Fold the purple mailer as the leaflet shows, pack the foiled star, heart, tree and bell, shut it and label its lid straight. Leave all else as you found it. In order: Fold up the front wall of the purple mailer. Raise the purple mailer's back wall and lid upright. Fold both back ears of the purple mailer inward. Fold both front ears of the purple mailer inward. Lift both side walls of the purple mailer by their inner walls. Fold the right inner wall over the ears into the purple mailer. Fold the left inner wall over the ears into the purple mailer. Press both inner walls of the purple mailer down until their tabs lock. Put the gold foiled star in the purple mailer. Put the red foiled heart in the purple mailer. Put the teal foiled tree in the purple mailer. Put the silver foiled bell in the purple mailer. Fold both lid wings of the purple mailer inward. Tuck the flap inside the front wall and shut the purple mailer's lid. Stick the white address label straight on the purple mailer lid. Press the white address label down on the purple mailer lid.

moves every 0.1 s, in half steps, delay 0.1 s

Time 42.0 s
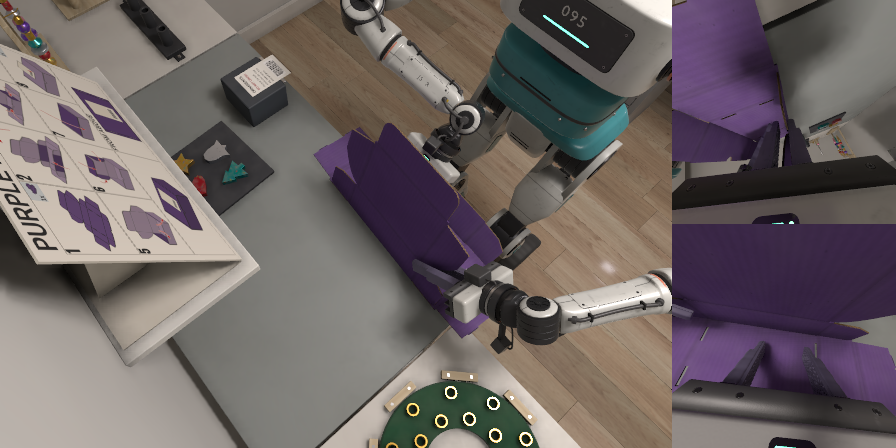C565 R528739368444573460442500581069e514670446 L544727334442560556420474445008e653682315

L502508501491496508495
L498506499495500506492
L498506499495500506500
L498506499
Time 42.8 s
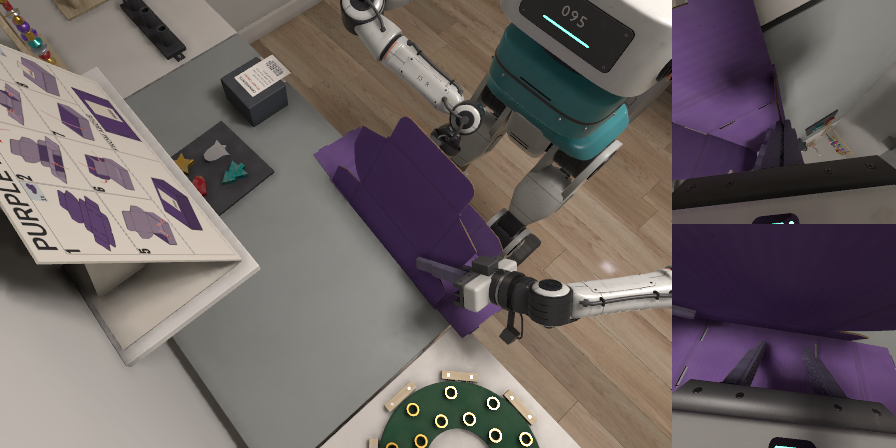C565 R528738368445573460441500581069e514670446 L544728334436559548425462446002e661683314

R438456594495496493500e454452634
R433478598493494489466e469460660 L502504501
R436490590493502481500e486468661
R446492575492514469500e504474637
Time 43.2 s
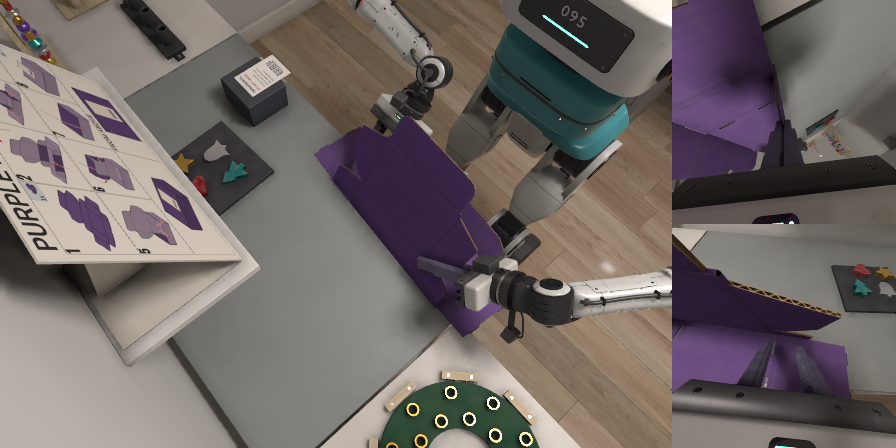C565 R515732389451575456439507579036e506662473 L545728334436559548425462446002e662683314

R464494551494528455500e509476597
R481496531494538445500e509478557 L501504498500500500500
R489496519494544442500 L509508502494496508500
R493496515494544442504 L518510507488490514500
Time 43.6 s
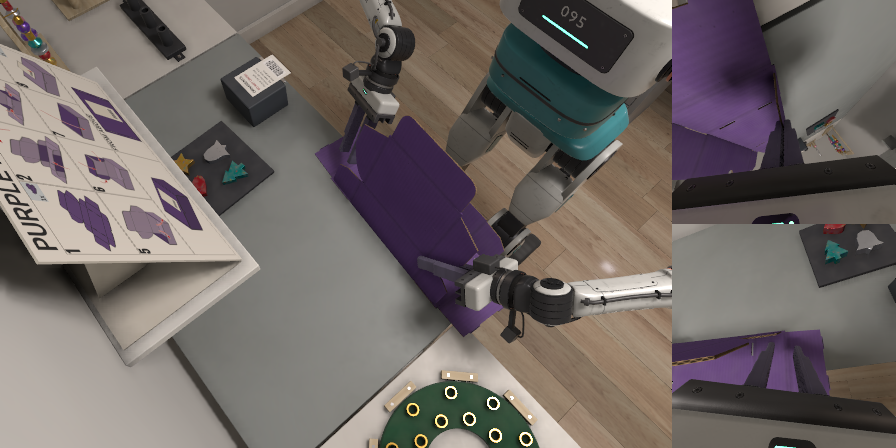C565 R508730399470587460465530589035e508657496 L545728335435559548425461446002e662683314

R497496513495542441500 L521510510486490517500
R495496512495542441506 L519512508486492517500
R495498512497542442500 L515512507486494517500
R499498510496542444500 L513512506484496518500
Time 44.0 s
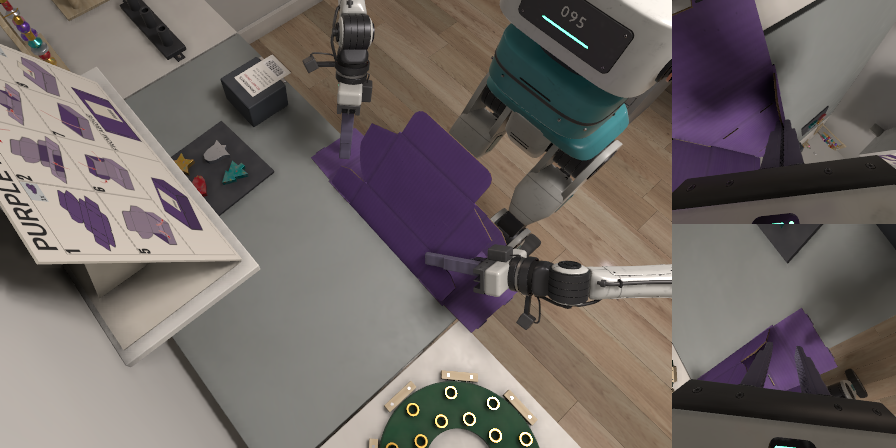C565 R506729402498592461512539591041e509656502 L549729337424553537436444447003e674683316

R499498510494544442500 L512512505486498517500
R498498509494544442504 L507512504486500517500
R498498509494542442500 L504510501492500509500
R498498509495542441503
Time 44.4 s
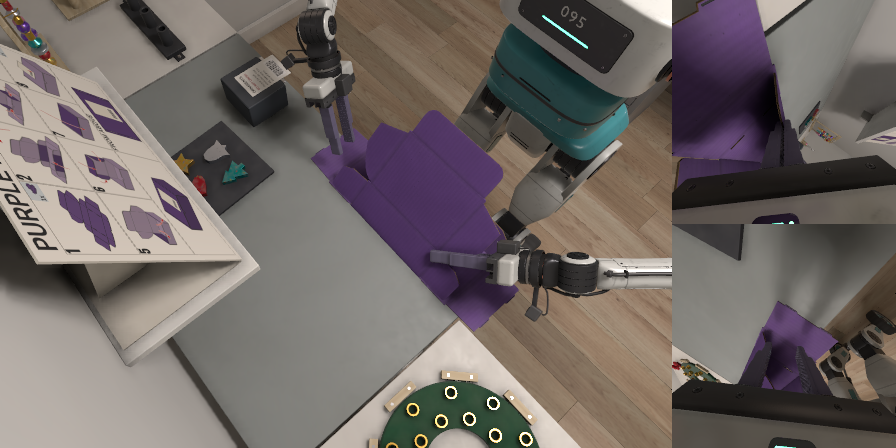C565 R506729404523586454555528579045e511658506 L551731339416546530445430454002e681684318

R497496510495542441500
R498496509496540446500e509506518 L498504496501498498500
R499498504496524468500e507502514
R499498502498508490500
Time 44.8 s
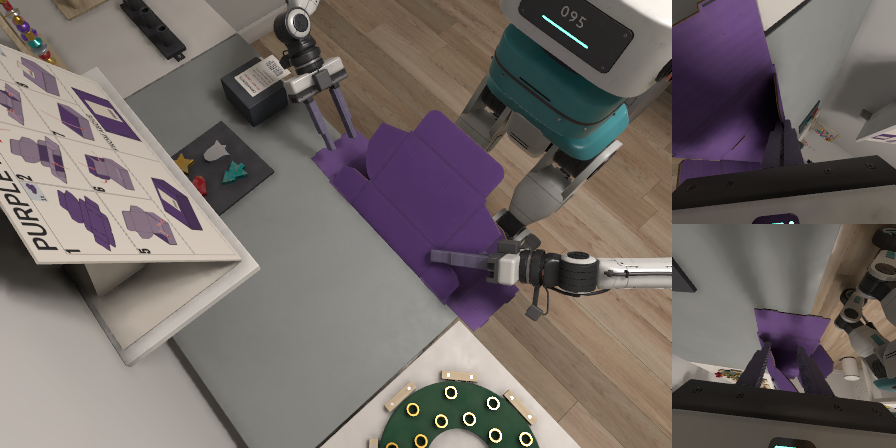C565 R505728406540571441582501557048e513661509 L551731339416546530445430454002e681684318

hold
hold
hold
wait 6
R501500496501500498500 L497504495504498495500
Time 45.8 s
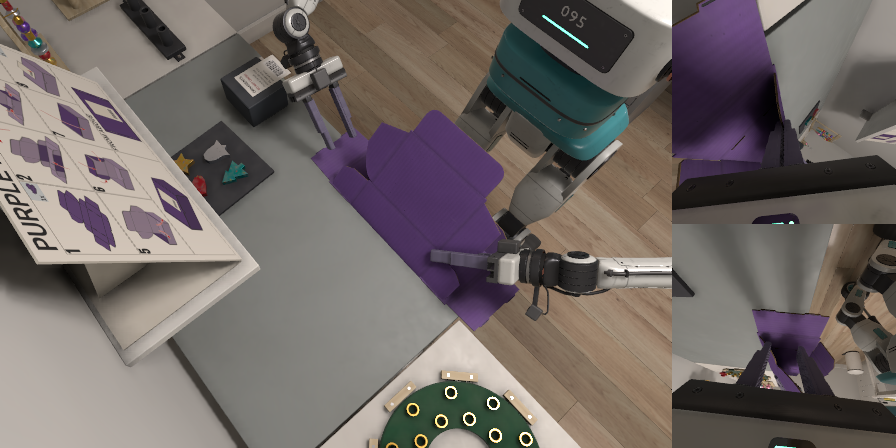C565 R505728406540570440583501556048e513661510 L551731339416546530445430454002e681684318

R498492477501494496500 L489496488521498476500
R494482461502488491500 L480490480539500454500e430480474
R493478452502488491500 L474490475547498445500
R495478451502490491500 L472494474546498442500
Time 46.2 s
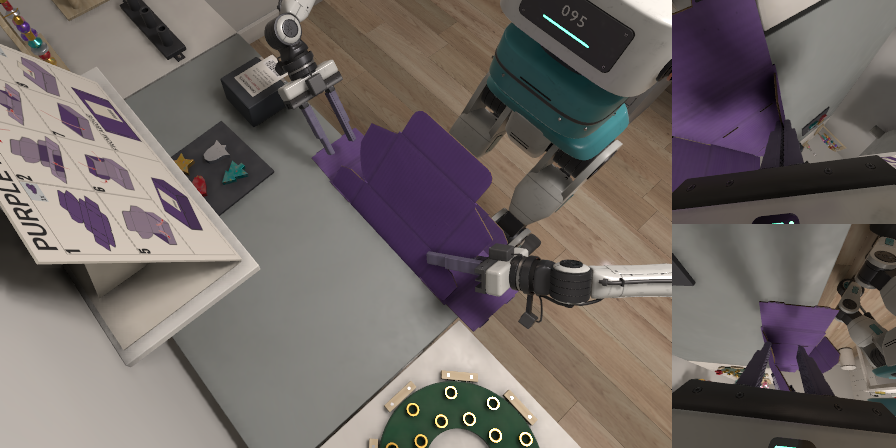C565 R505725400546568444579496561048e510662504 L549728337429557540431454443003e674682315

R498476453501492493500 L474500475545498444500
R499474455 L475504476543496447500
R502482470 L483506486527496465500
L492506494
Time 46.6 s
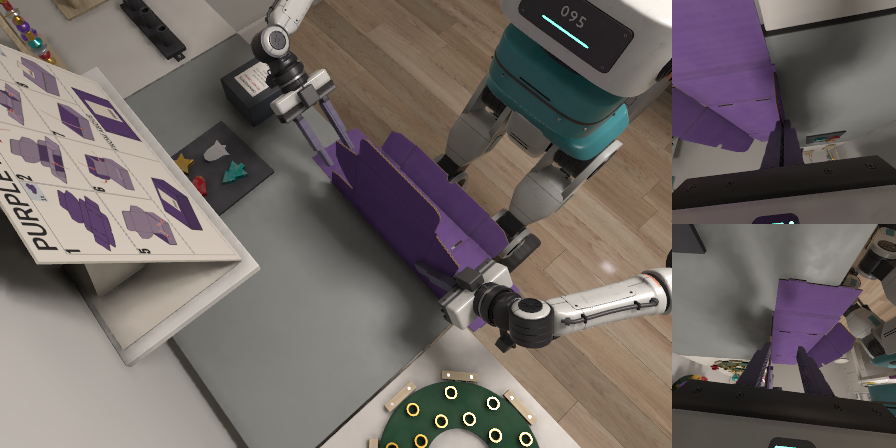C565 R504720391552567446576493564048e507662492 L544726332453564561423504436003e649679314

L498506499501498498500
hold
L498506499
R497500497
R480504483
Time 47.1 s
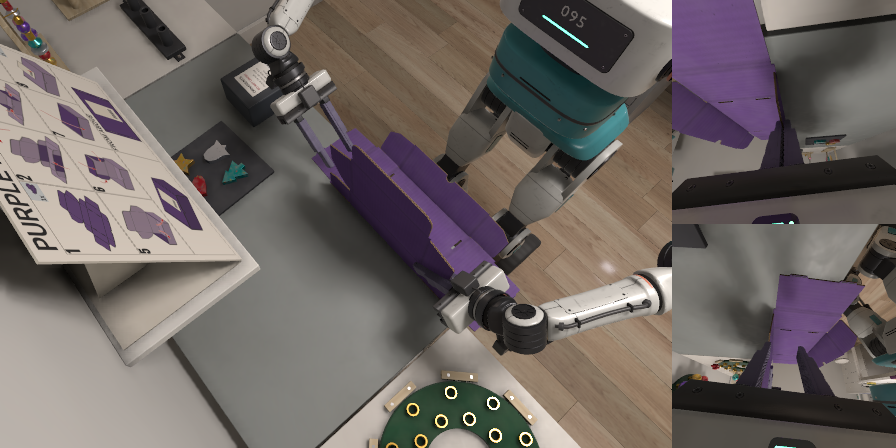C565 R504719390551567446576493564048e507662491 L543726332454564561423507436002e645679314

R459506462
R442508451
R433510446
R452530454
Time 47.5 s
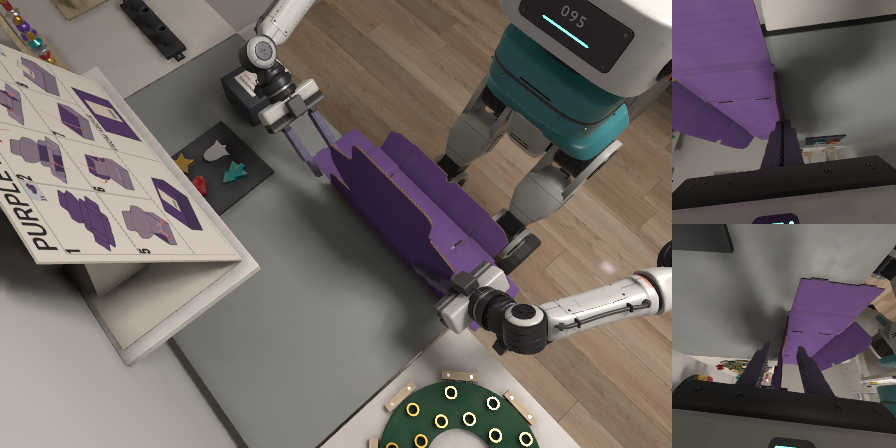C565 R496720384552566446576493564048e506664479 L543726332454564561423507436002e645679314

R490564468
R523570491e506524502
R542542512
R553514521498502499500
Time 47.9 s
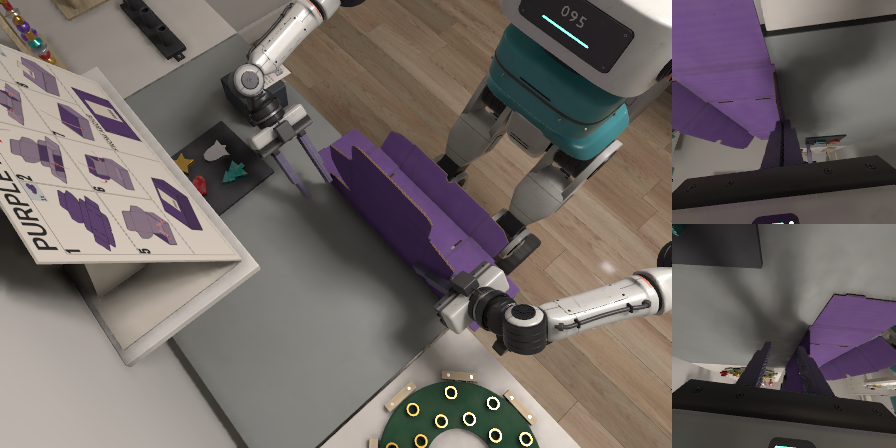C565 R493731377552566446576493564048e508669467 L543726332454564562423507436002e645679314

R562502513494502495500
R566500493489502491500
R563498475486502488500
R555500460485500487500
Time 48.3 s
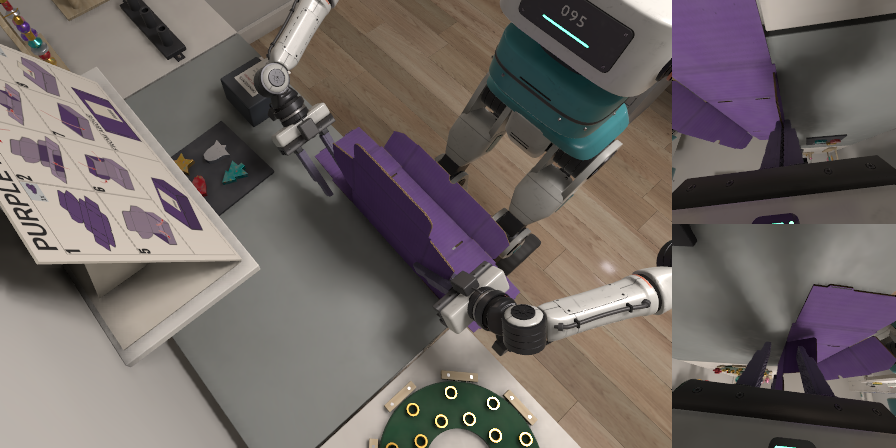C565 R506732379553562442577493563048e508671480 L543726332455564562423507437003e645678315

R543500450485500487500
R530502447486500488472e509526465
R516502450489502491500e507518464
R509502465494502495500
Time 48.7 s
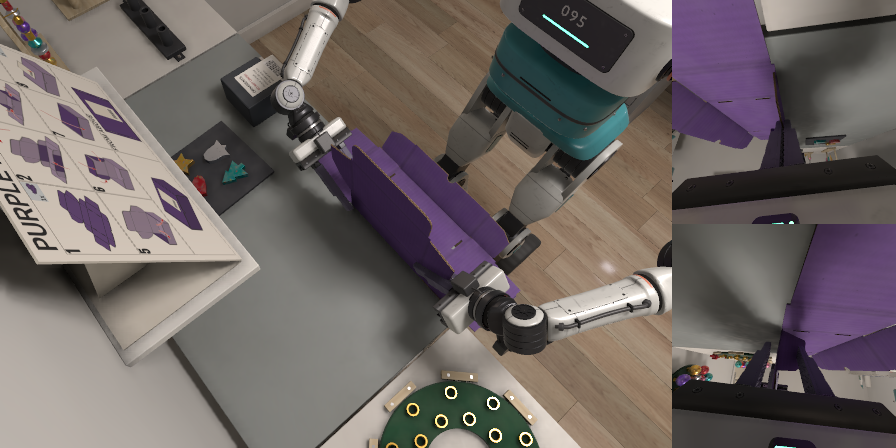C565 R515732369558551436576493564048e510677476 L543726332454564561423507436003e645679314

R503500484
hold
hold
R497502500498500499480
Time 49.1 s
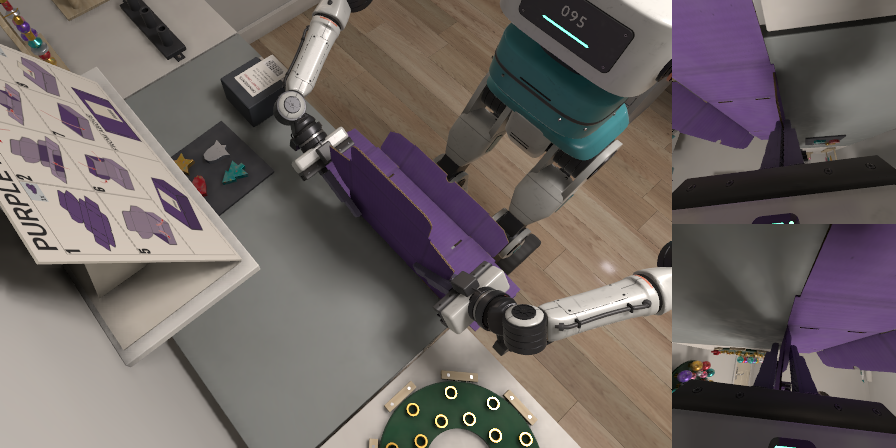C565 R517732365559547434577493564020e510678473 L543726332454564561424507436002e645679314

hold
hold
hold
hold
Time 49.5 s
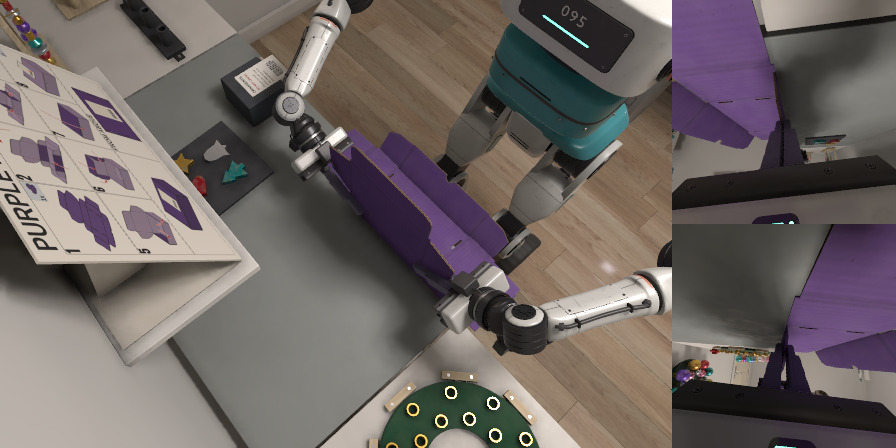C565 R517732365560547435576493565008e510679472 L543726331454564561424507436002e645679314

hold
L500506500501500498537
hold
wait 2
R500502500
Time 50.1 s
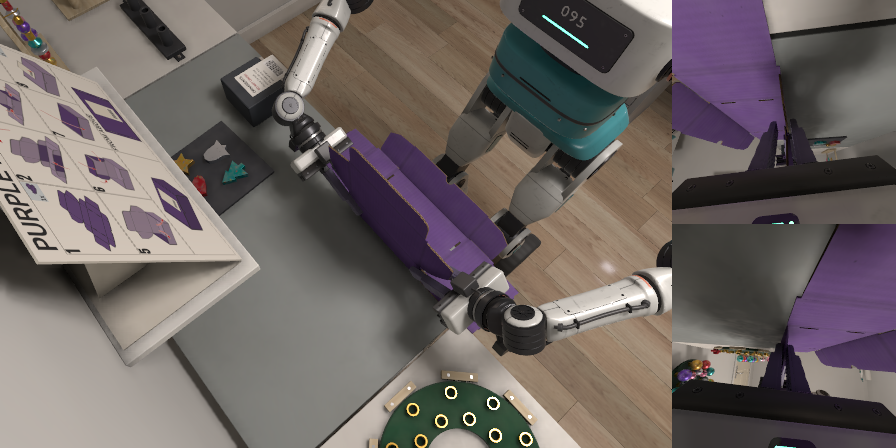C565 R516732365559546434576493564008e510679472 L543727332455565562423507436034e645679315

hold
L511492483
L536480455498500499500
L554472433497502497504
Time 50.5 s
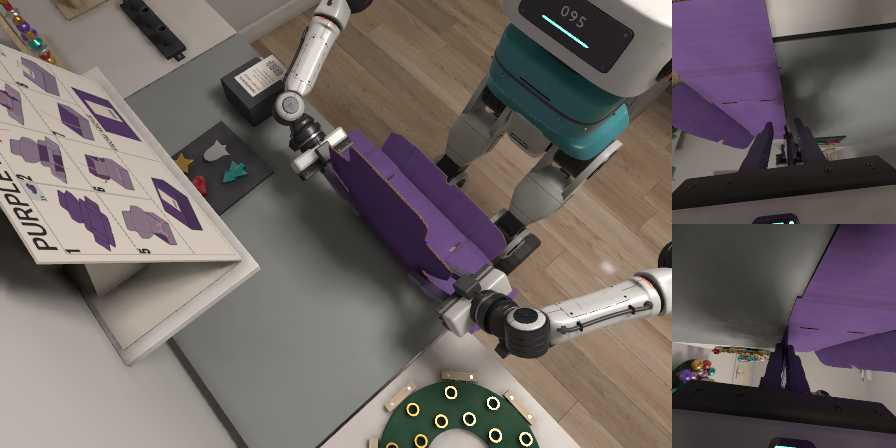C565 R516732365559546434577493564008e510679473 L545726329455565562424508436039e645679314

L559470427497502497500
L530478434497502497508
L481494442
L448510453
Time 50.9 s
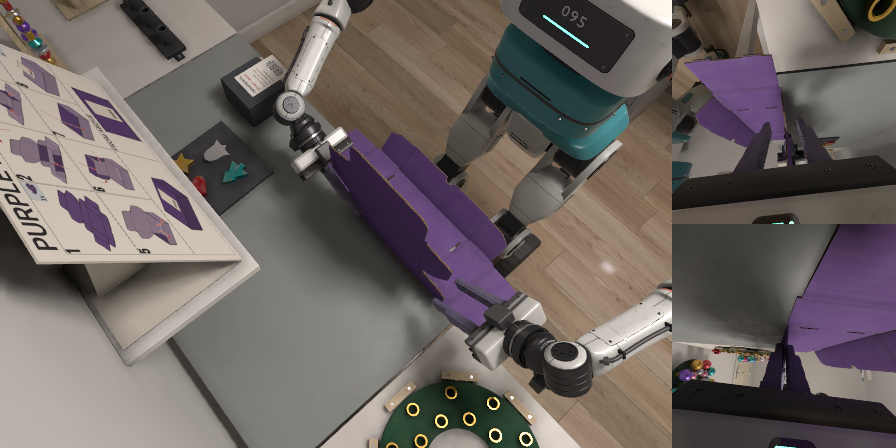C565 R517732365559546434577493564008e510679473 L554721314456567561423507437047e649674312

L456542481
L477574512
L504564532e528528501
L525534548
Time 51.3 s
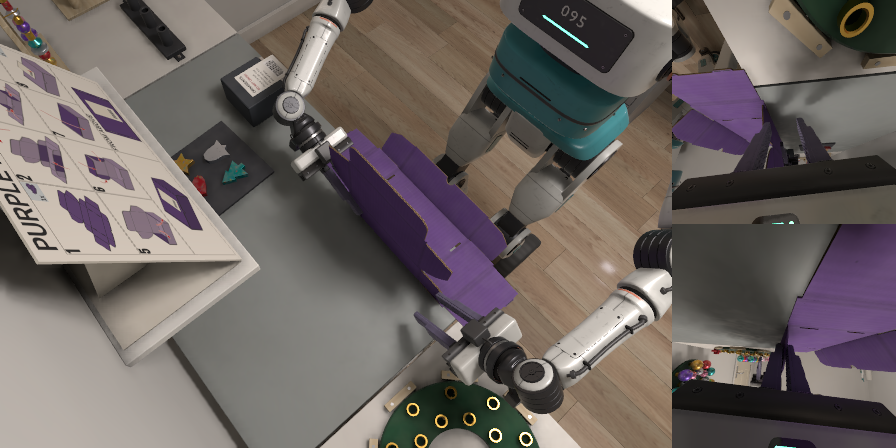C565 R517732365559546434577493564008e510679473 L547731312457567561423508437047e634675317

L529508556502498504500
R500502500502502501500 L519502564508500506500
L498500564512500510500
R498502499 L480498564515500513500
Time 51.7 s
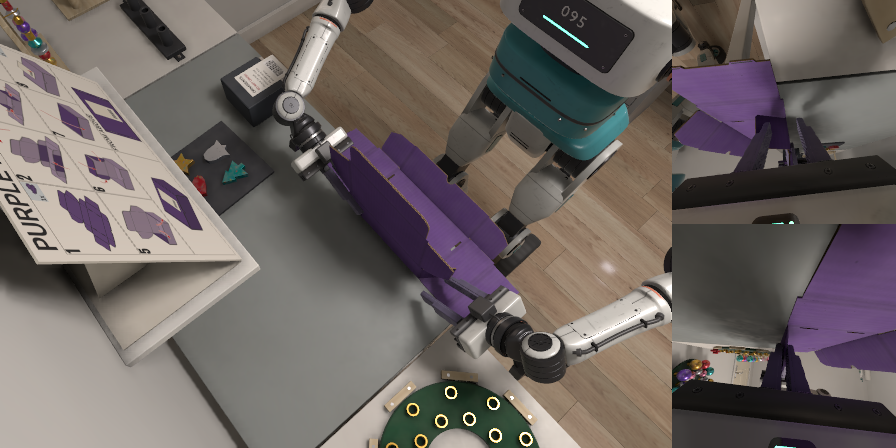C565 R517732365560546434576493564008e510679472 L551733324454563563423507437047e648680314

L465498557517500514500
L456500549517500511473
L455502535513498509500
L459500520509498508500
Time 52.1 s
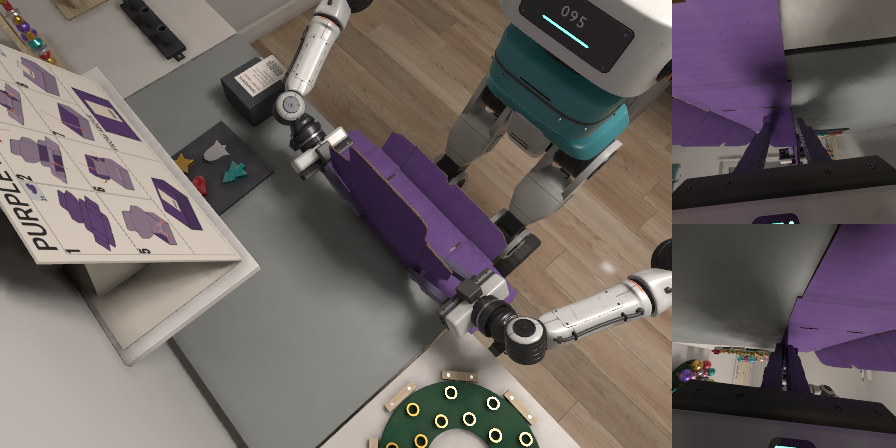C565 R517732365559547434577493564008e510679473 L544733336449551569423508437044e648686317

L474500509505498507500
hold
L500500500500500500500
L500500500500500500490
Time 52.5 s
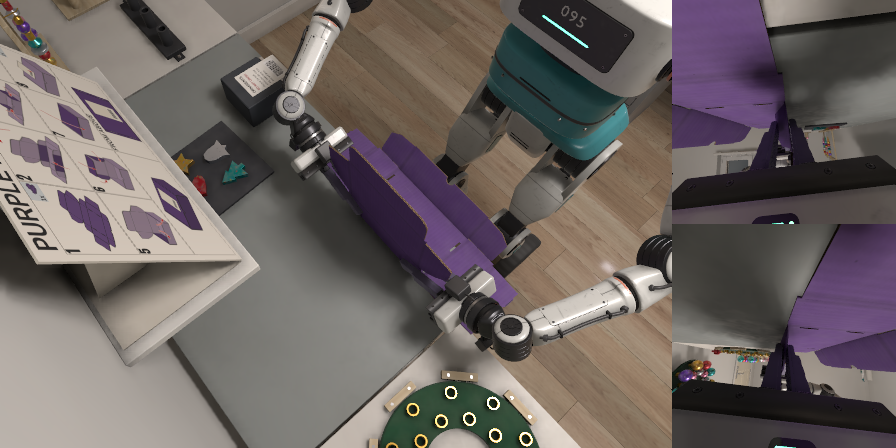C565 R516732365559547434577493564008e510679473 L539733338446547570423507437021e644689319

L498500499500500500490
L500500500500500500495
L500500500500500500495
L500500500500500500495
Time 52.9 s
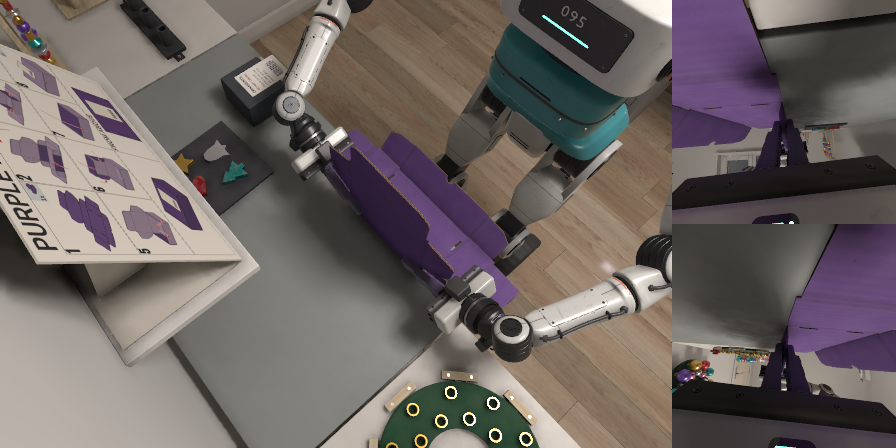C565 R517732365559547435576493564008e510679473 L539733338447547570423507437011e643688319

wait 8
L497500500
hold
hold
R498502499500502500510
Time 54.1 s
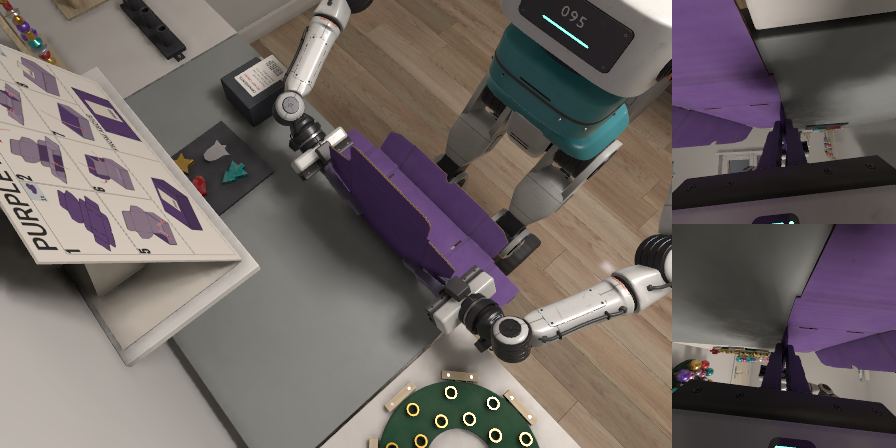C565 R517732365560547435576493565008e510679472 L539733338447547571422507438008e643688320

R498502499500502500504
hold
L498500499
hold
hold
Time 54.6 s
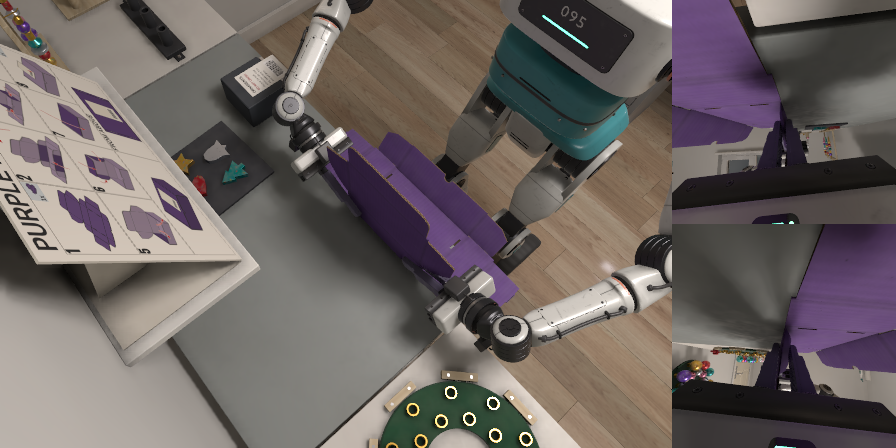C565 R517733365559547434576493564013e510679472 L539732338447547571423507437008e643688320

hold
hold
R500500500500502500512
hold
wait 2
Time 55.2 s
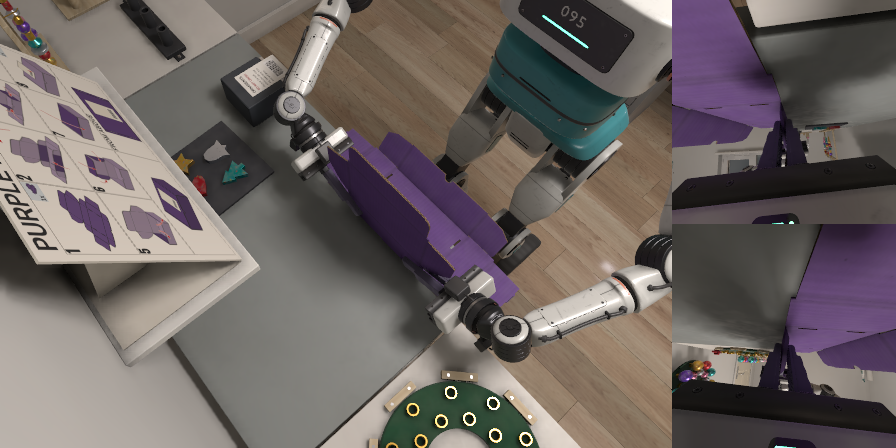C565 R517733365559547434577493563012e510679473 L539732338447547571422507437008e643688320

hold
hold
hold
hold
R500500500500500500520 L502500501500500500518
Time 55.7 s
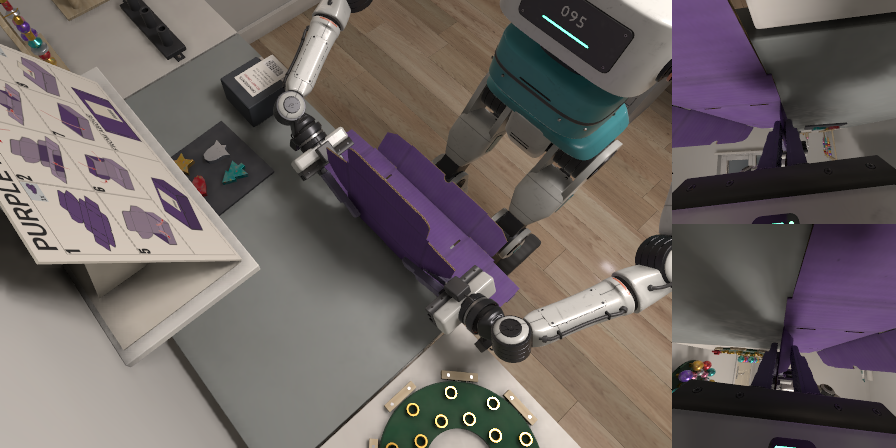C565 R517733365559547434577493563024e510679473 L539732337447547571423507437008e643688320

R505498504 L503500503
R506498508500500500520 L506500505500500500540
R509500511 L508500506500500500540
R510500513502500501520 L510498506498500499540
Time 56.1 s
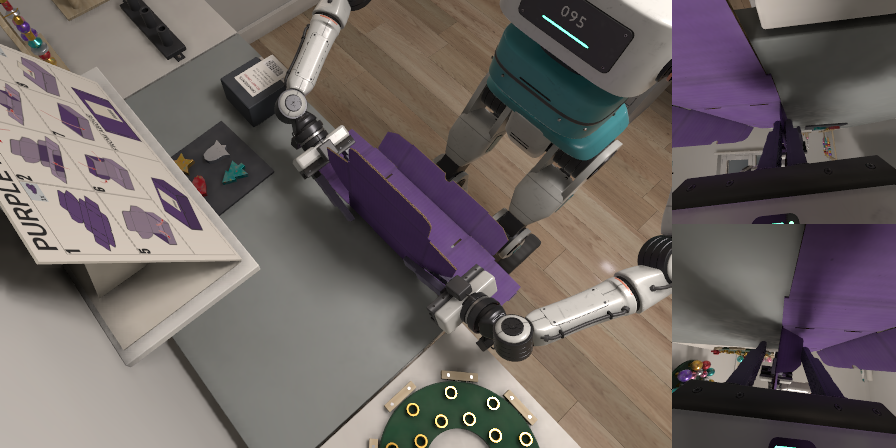C565 R518732366559547434577493563064e510679474 L540732338447547571423507437016e644689319

R510498513 L515498507498500499540
R510498513500500500520 L519498508500500500540
R510500513 L521498510500500500540
R508498509 L516500509498500499540e519492493
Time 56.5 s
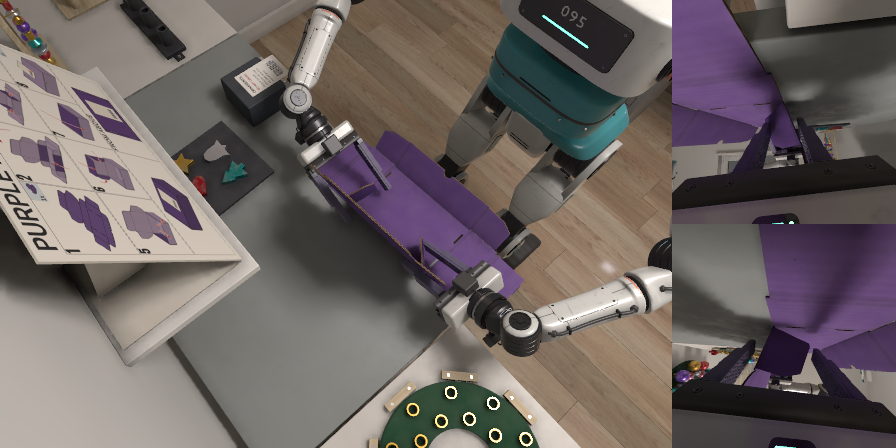C565 R520732369558547434577493563104e510678478 L543732340447547570423507437060e648689318

R503498505502498501500 L509500505500502500533
R491498513505498504500 L512496489497502497513
R472492536511500509500 L530494465489502491500
R456486557517500514496 L548486446483502486496
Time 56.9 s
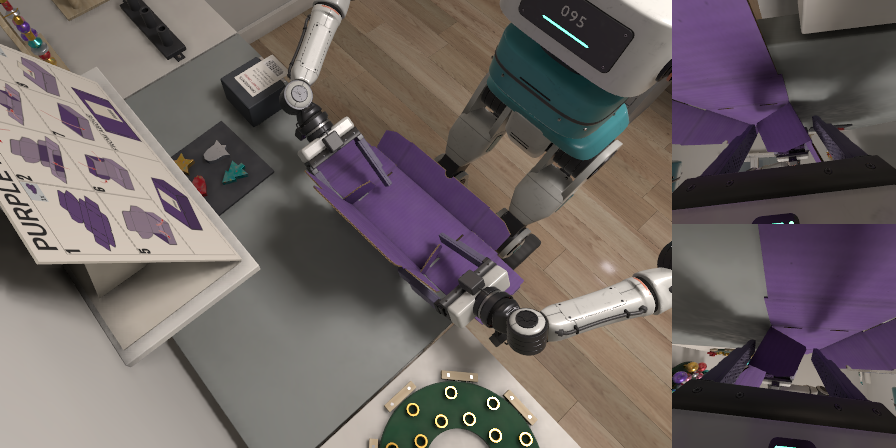C565 R519732372558550436577493564104e510677480 L547732339448550569423507437104e651687317

R453486565520498517500 L553484440480502483500
R462490551515498513500e492460522 L543488453483500486500
R478494526508498506500e497478510 L522496477
R495498506e498494499 L507500495
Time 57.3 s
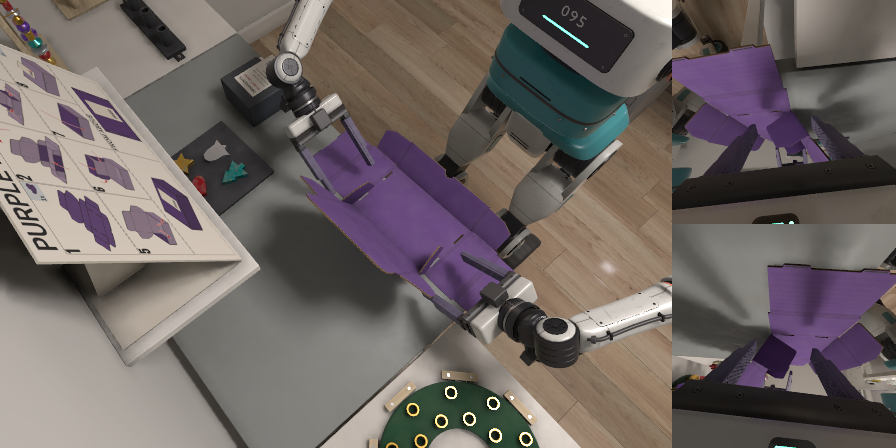C565 R510729384552563443577494563100e508668487 L556729328454563562423507436100e657680313

hold
hold
hold
hold
R515486523503496524481 L523486509476506503481
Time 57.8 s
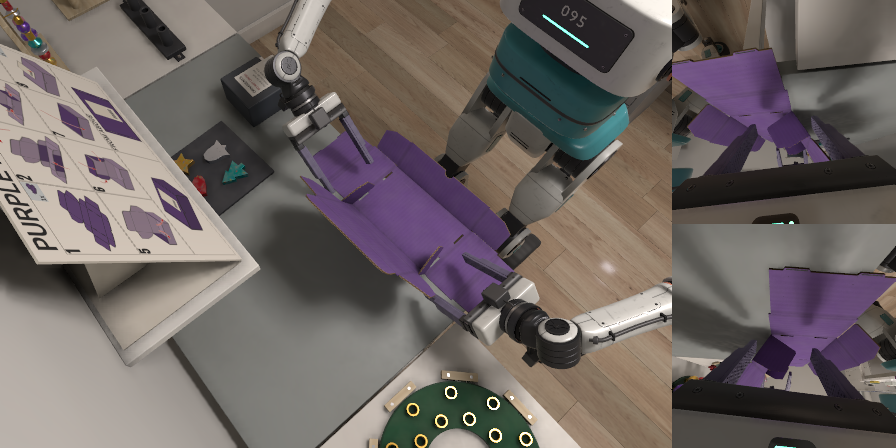C565 R510729384552564443577494564100e508667487 L557729328455563562423507436100e657679313

R531470547504492548464 L551470520452510507464
R542460562506488558500 L569460530441512505500
R548466567509488560460 L574466537439512501460
R561478568519488558460 L578478548438512492460
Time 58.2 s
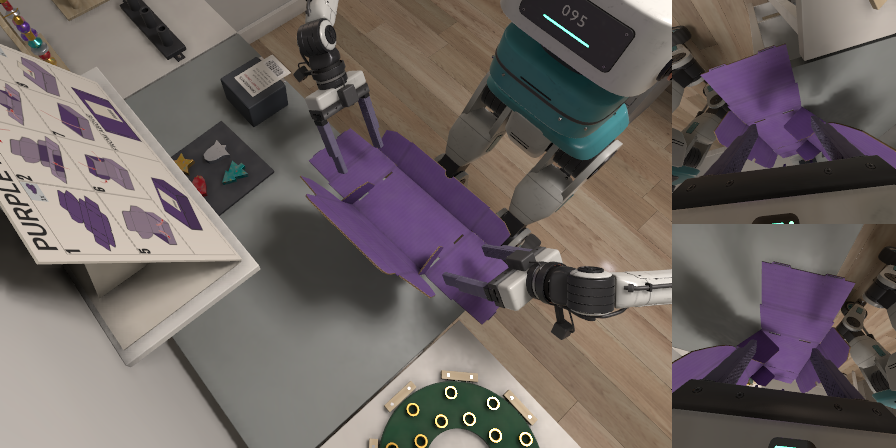C565 R517723394530581449571517569090e509658500 L568723332456580540419483444088e670672311

R577488573530490554472 L586488563442510482475
R584500574537494550500 L589500571445506475500
R585508573540498545500e476468414 L588508572449502467500e431494486
R559506551529500530500e479472417 L561506549465500476500
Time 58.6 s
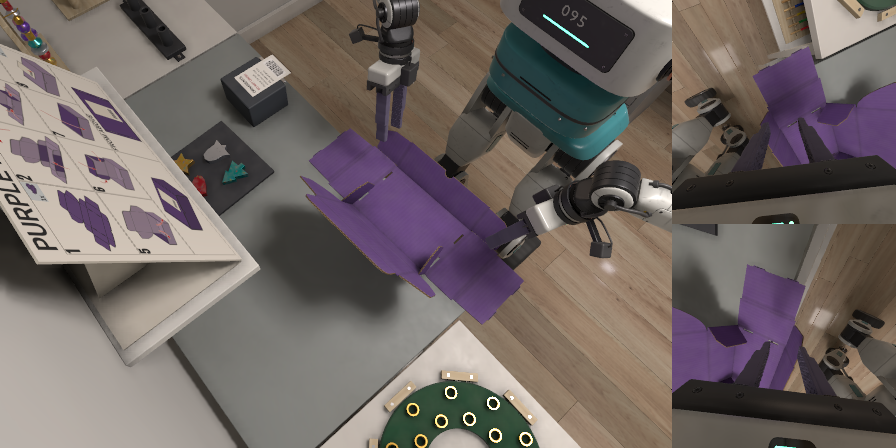C565 R533721410497595469558527577051e509650503 L587721346469595503413473458052e676665311

R523502522514500514500 L524502518485500490500
L506502505
hold
hold
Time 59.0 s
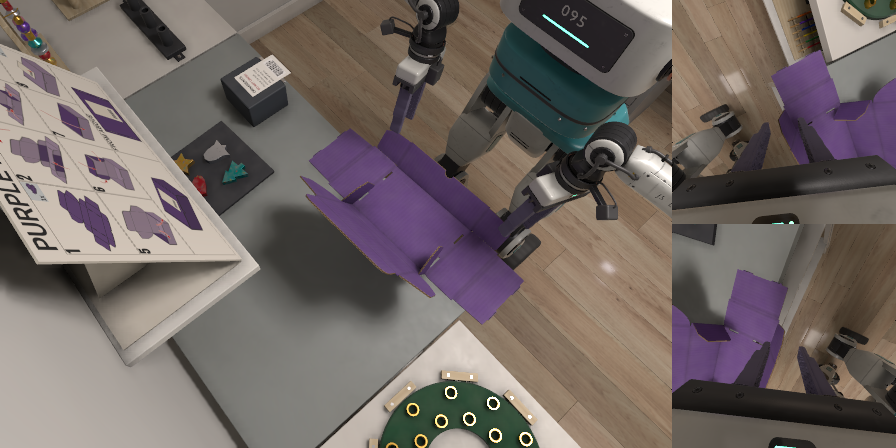C565 R539721415487597479555525579051e507646491 L592721350476597492412475461052e667664309

hold
hold
R503502500 L502500501
hold
R502500501
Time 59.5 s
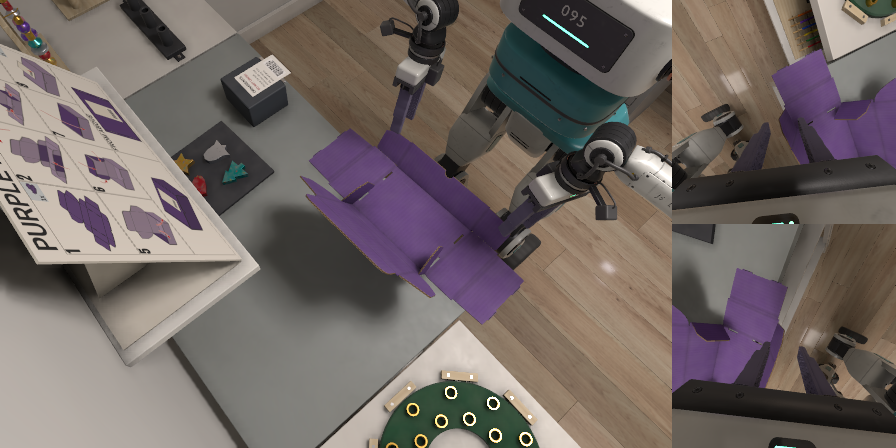C565 R539722415487597479555525580051e507646491 L592721350476597492411475461052e667665309

hold
hold
R486516501502504504497 L501510514498488496500
R473530501505506510500 L501520527497476492492
R476532498505510512500 L497526519491476492500
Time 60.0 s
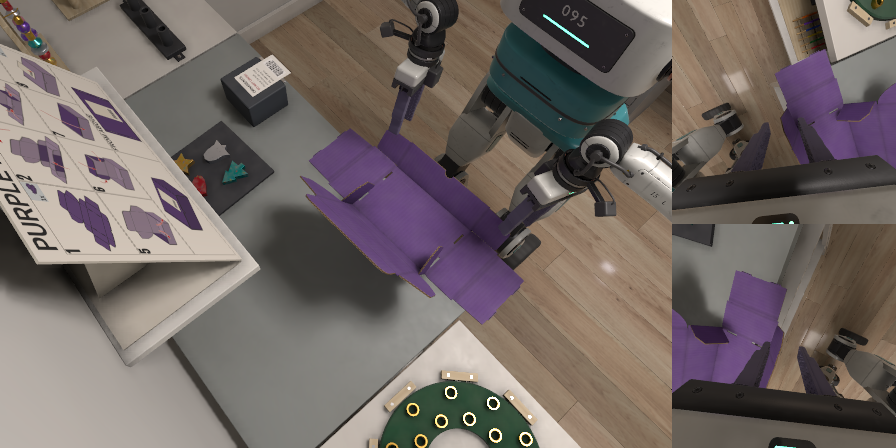C565 R537724415485597480556525579051e507647491 L593723352479597490413477456052e665665309

R487526494502512513500e494538464 L492528501486482498500e450544513
R494524492501514514485e501590472 L491530492483484501500e465592528
R492526491501516514500e511632478 L491532489483480501489e472616545
R489530491501518514500e524638478 L492532491486480501500e478598547
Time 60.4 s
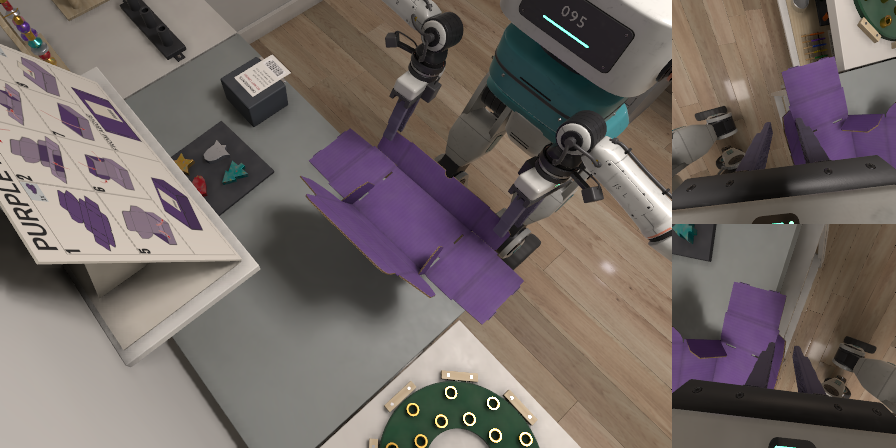C565 R534730414474595485561529574034e506657484 L591729353483596477420473446034e653677313

R490526494500518513488e528608482 L492524491487484502489e486560532
R493514496e516554490 L494510492e493522515
R494502495500502503489 L495500493497498500489
R494496495 L494498495
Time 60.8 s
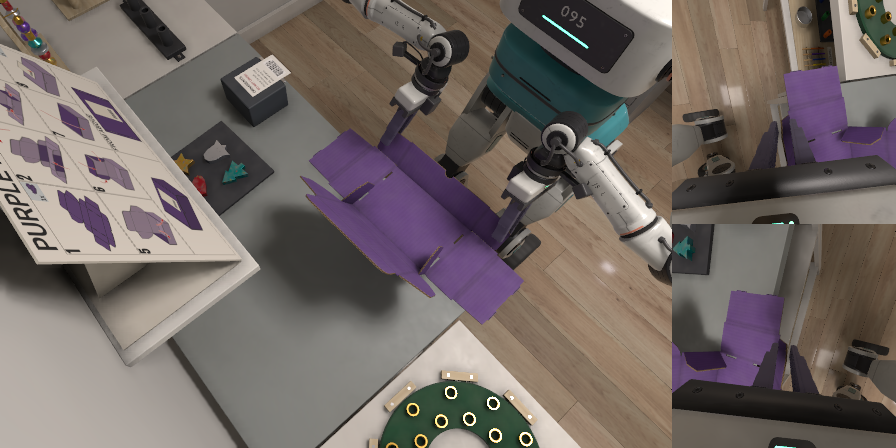C565 R532734412466593488566533568012e510679481 L590733351485594469426468440012e650691320

R495496493500500500495 L492496494500502500489
R495496493500500500495 L492496494
R495498496 L495498496500500500500
R497500497
